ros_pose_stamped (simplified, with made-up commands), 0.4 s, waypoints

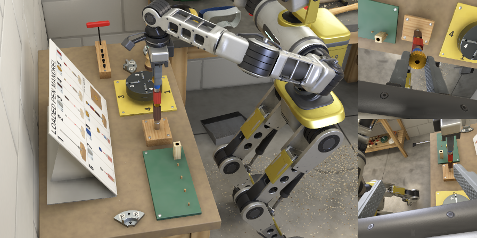R 418 -126 391, -14 83 -54, 99 9 -11, 110. L 501 80 229, 0 0 -100, -12 -99 0, 26. Base. Camera 819 1247 1146, -24 -71 -66, -96 29 3
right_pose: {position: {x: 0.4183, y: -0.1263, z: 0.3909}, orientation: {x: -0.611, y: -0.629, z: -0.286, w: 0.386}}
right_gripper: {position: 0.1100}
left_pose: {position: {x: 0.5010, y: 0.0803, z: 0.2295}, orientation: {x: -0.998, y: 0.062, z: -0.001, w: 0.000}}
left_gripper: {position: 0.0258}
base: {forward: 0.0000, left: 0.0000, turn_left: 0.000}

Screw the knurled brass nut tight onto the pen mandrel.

right_pose: {position: {x: 0.4186, y: -0.1263, z: 0.3906}, orientation: {x: -0.611, y: -0.629, z: -0.286, w: 0.386}}
left_pose: {position: {x: 0.5021, y: 0.0808, z: 0.2291}, orientation: {x: -0.884, y: 0.468, z: -0.001, w: 0.000}}
left_gripper: {position: 0.0003}
base: {forward: -0.0007, left: 0.0000, turn_left: 0.000}
